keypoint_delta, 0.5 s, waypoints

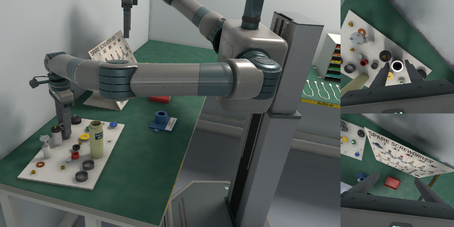R -171 375 1420, 0 100 0, -7 0 100, 128. L -352 644 977, 0 100 0, -60 0 80, 56. Camera 701, 4 49 87, 100 -8 0

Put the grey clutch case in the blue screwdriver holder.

R500500500501500500501500500 L500508499499499501499499501
